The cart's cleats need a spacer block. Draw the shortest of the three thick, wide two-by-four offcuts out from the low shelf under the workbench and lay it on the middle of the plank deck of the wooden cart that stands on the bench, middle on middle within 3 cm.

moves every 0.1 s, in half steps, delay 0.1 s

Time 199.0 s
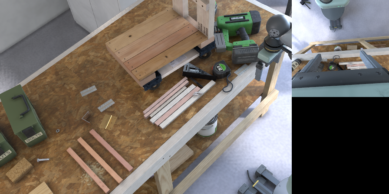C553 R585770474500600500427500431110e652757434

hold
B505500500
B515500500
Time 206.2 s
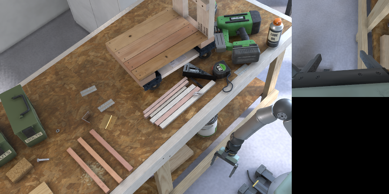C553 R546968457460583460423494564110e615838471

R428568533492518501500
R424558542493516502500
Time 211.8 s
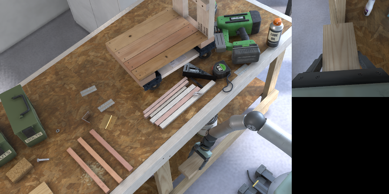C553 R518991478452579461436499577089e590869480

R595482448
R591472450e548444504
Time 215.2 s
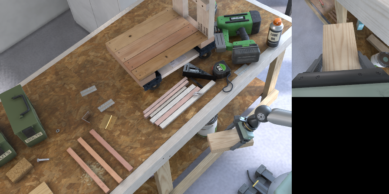C553 R552873455439579491485500599089e668817419

R500468500e500466500
R500460500e500462500
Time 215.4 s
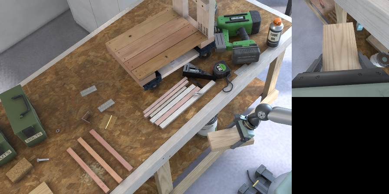C553 R552869455439579491485500599089e668811419

R500454500e500460500
R500448500e501460498
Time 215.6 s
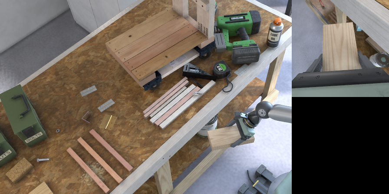C553 R552865455439579491485500599089e668809419

R500452500e501460498
R500458500e500460500
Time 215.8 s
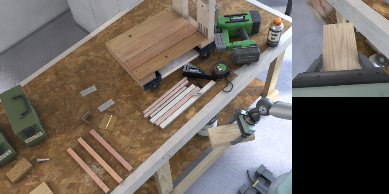C553 R552859455439579491485500599089e668805419

R500458500e500460500
R500458500e500460500
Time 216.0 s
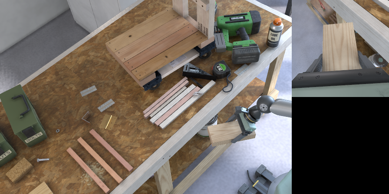C553 R552855455439579491485500599089e668800419

R500458500e500460500
R501462498e500460500
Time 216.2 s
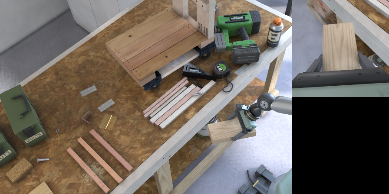C553 R552850455439579491485500599089e668796419

R501460498e500460500
R500460500e500460500
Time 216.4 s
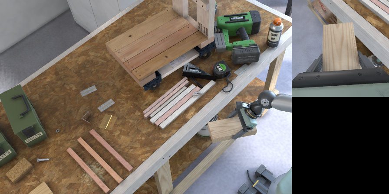C553 R552846455439579491485500599089e668791419

R500458500e500460500
R500458500e500460500
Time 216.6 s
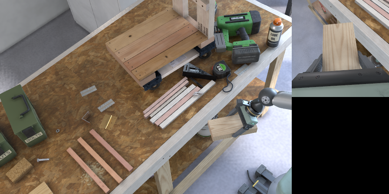C553 R552842455439579491485500599089e668787419

R502460501e500460500
R502458501e500460500
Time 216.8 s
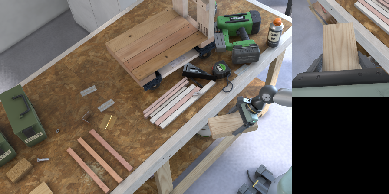C553 R552836455439579491485500599089e668780419

R500458500e500460500
R500460500e500460500
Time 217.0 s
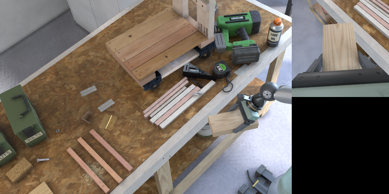C553 R552832455439579491485500599089e668778419

R500458500e500460500
R500458500e500460500
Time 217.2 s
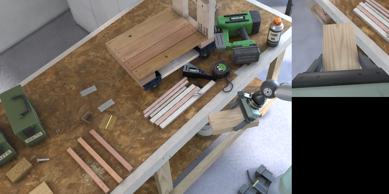C553 R552828455439579491485500599089e668773419

R500460500e500460500
R500460500e500460500
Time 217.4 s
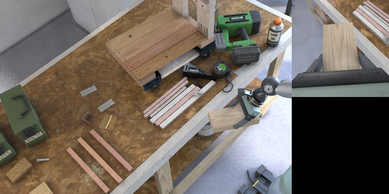C553 R552823455439579491485500599089e668769419

R500460500e500460500
R500458500e501460498
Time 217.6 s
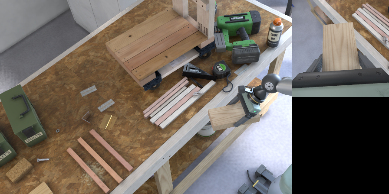C553 R552819455439579491485500599089e668764419

R502458501e501460498
R503458500e501460498
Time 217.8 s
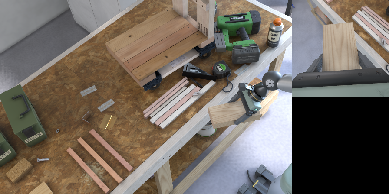C553 R552814455439579491485500599089e668760419

R501458498e500460500
R500460500e500460500
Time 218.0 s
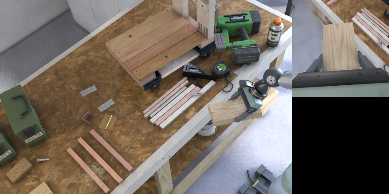C553 R552810455439579491485500599089e668755419

R500460500e500460500
R500460500e500460500
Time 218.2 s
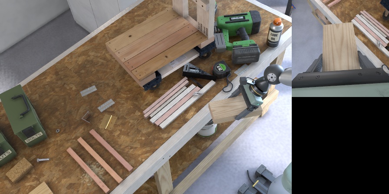C553 R552805455439579491485500599089e668751419

R500458500e500460500
R500458500e500460500
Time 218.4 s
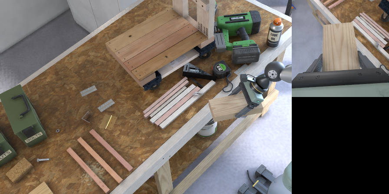C553 R552801455439579491485500599089e668746419

R500460500e500460500
R500462500e500460500
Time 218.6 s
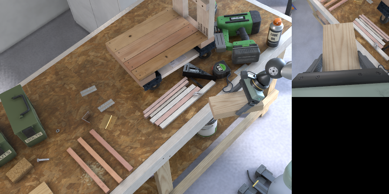C553 R552796455439579491485500599089e668742419

R500464500e500460500
R500470500e500460500
